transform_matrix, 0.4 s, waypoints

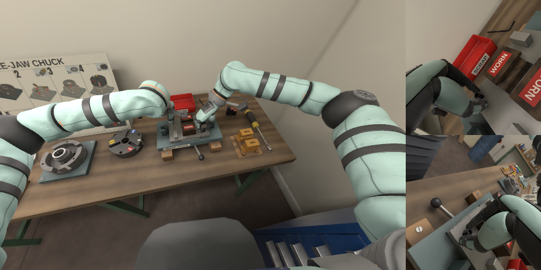R 475 -49 92, 0 -1 -100, -37 93 -1, 7, tips 12 25 105, 13 51 106, 6 37 53. L 532 73 92, -1 1 -100, -100 6 1, 8, tips 14 -25 104, 13 -53 106, 5 -38 53. Base. Camera 157 -8 490, 59 -7 -80, -9 -100 2
right matrix: -0.929 -0.369 -0.002 0.475 -0.369 0.929 -0.012 -0.049 0.006 -0.010 -1.000 0.092; gripper: 0.007; thumb: 0.012 0.025 0.105; index: 0.013 0.051 0.106; middle: 0.006 0.037 0.053
left matrix: -0.061 -0.998 -0.010 0.532 -0.998 0.061 0.009 0.073 -0.008 0.011 -1.000 0.092; gripper: 0.008; thumb: 0.014 -0.025 0.104; index: 0.013 -0.053 0.106; middle: 0.005 -0.038 0.053
base: 0.000 0.000 0.000

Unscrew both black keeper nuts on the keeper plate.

right matrix: -0.877 0.481 -0.004 0.475 0.481 0.877 -0.007 -0.049 0.000 -0.007 -1.000 0.093; gripper: 0.010; thumb: 0.013 0.024 0.105; index: 0.013 0.054 0.105; middle: 0.006 0.037 0.061
left matrix: -0.811 -0.586 0.000 0.531 -0.586 0.811 0.009 0.074 -0.005 0.007 -1.000 0.092; gripper: 0.010; thumb: 0.013 -0.024 0.104; index: 0.013 -0.055 0.105; middle: 0.005 -0.037 0.061
